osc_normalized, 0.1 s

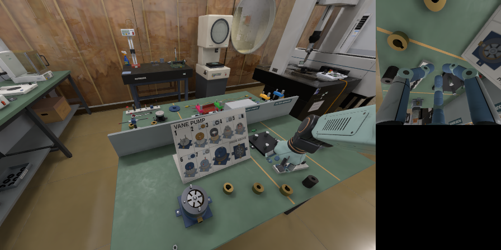R 393 -193 99, 27 -8 -96, 94 23 25, 20, tips 0 -18 147, 15 9 147, -15 9 147. Base. Camera 67 207 571, 79 -3 -62, -3 -100 0

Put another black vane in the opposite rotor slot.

[0.039, -0.137, -0.033, 0.033, 0.100, -0.010, 0.72, 0.000, 0.000, 0.000, 0.000, 0.000, 0.000, 0.000, 0.000, 0.000, 0.000, 0.000, 0.000]
